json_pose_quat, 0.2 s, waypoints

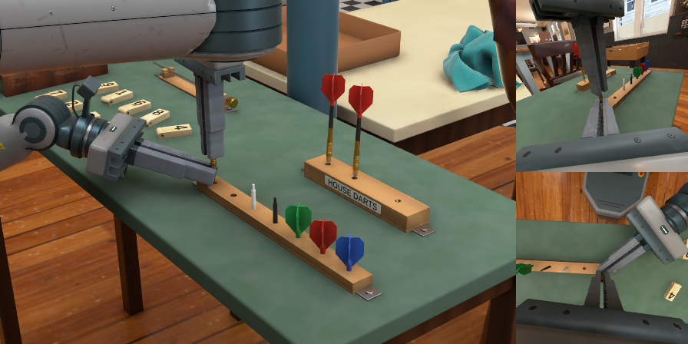R 615 6 923, 0 -1 -100, -4 100 -1, 7. L 608 11 881, 77 -59 -26, -61 -79 1, 6. Base. Camera 156 -1024 1432, 41 80 -44, 88 -47 -2
{"right": {"position": [0.615, 0.006, 0.923], "rotation": [0.001, -0.022, 1.000, -0.004], "gripper": 0.007}, "left": {"position": [0.608, 0.011, 0.881], "rotation": [0.198, 0.754, -0.252, 0.574], "gripper": 0.006}, "base": [0.000, 0.000, 0.000]}

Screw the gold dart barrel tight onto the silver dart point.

{"right": {"position": [0.614, 0.006, 0.923], "rotation": [0.004, 0.305, 0.952, -0.004], "gripper": 0.004}, "left": {"rotation": [0.196, 0.753, -0.252, 0.575], "gripper": 0.000}}
